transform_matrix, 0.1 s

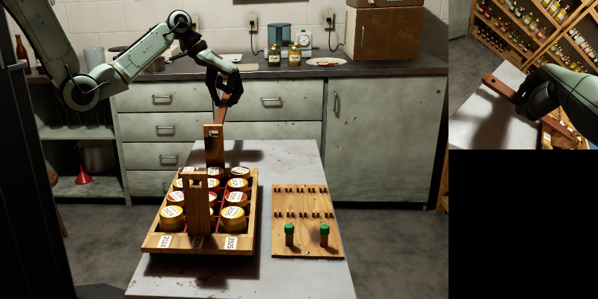R 416 408 178, 1 -4 -100, 95 30 0, 18, tips 19 37 148, 31 73 149, 8 74 150, -13 52 67. Base. Camera 952 -715 531, -40 83 -38, 91 42 -5
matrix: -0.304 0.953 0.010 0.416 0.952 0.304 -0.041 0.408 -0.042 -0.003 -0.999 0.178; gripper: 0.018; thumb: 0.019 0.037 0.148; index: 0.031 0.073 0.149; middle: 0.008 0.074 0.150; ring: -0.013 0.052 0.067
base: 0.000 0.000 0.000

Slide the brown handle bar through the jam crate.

matrix: -0.287 0.958 0.020 0.419 0.956 0.287 -0.065 0.403 -0.068 0.001 -0.998 0.179; gripper: 0.003; thumb: 0.022 0.065 0.138; index: 0.029 0.060 0.145; middle: 0.008 0.060 0.143
